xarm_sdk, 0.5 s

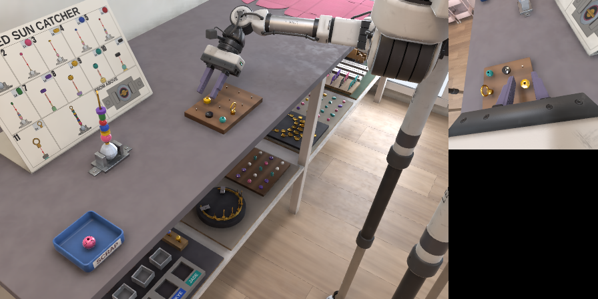R 636 -271 53, 33 67 -67, 89 -45 -1, 34. Camera 448 711 696, 10 -75 -65, -99 -16 3
arm.set_servo_cartesian([636.2, -270.6, 53.1, -179.4, -48.0, 62.8])
arm.set_gripper_position(260)

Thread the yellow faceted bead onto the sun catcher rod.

arm.set_servo_cartesian([636.1, -270.7, 33.5, -179.5, -47.9, 62.8])
